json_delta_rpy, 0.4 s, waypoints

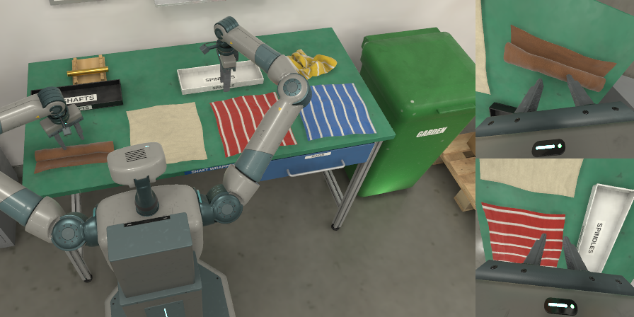R 588 -357 990, 0 0 -100, 100 1 0, 43. L 472 242 919, 18 0 -98, -43 90 -8, 60. Base. Camera -653 -50 2195, 58 -18 -80, -23 -97 5

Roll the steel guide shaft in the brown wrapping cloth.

{"right": {"position": {"x": 0.3, "y": 0.0, "z": -0.3}}, "left": {"position": {"x": -2.6, "y": -0.3, "z": -7.0}, "rotation": {"roll": -0.1, "pitch": 2.1, "yaw": 0.0}}}
